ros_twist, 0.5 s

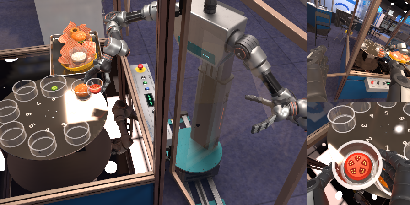R 631 -273 1114, 71 15 -69, 25 -97 4, 86, tips 0 -55 145, 23 46 147, 0 49 146, -23 47 147. L 416 528 1334, 71 -69 -14, -64 -72 28, 126, tips 0 76 145, 23 -74 147, 0 -74 147, -23 -74 147. Base. Camera 1457 949 2404, -52 -49 -70, -70 71 2

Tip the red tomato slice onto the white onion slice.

right_twist: {linear: {x: -0.074, y: -0.220, z: 0.038}, angular: {x: -0.29, y: 0.15, z: 0.39}}
right_gripper: {position: 0.071}
right_thumb: {thumb_x: 0.000, thumb_y: -0.002, thumb_z: 0.001}
right_index: {index_x: 0.000, index_y: 0.002, index_z: 0.000}
right_middle: {middle_x: 0.000, middle_y: 0.000, middle_z: 0.000}
right_ring: {ring_x: 0.000, ring_y: 0.002, ring_z: 0.000}
left_twist: {linear: {x: 0.000, y: 0.000, z: 0.000}, angular: {x: 0.00, y: 0.00, z: 0.00}}
left_gripper: {position: 0.126}
left_thumb: {thumb_x: 0.000, thumb_y: 0.000, thumb_z: 0.000}
left_index: {index_x: 0.000, index_y: 0.000, index_z: 0.000}
left_middle: {middle_x: 0.000, middle_y: 0.000, middle_z: 0.000}
left_ring: {ring_x: 0.000, ring_y: 0.000, ring_z: 0.000}
cmd_vel: {linear: {x: 0.000, y: 0.000}, angular: {z: 0.000}}
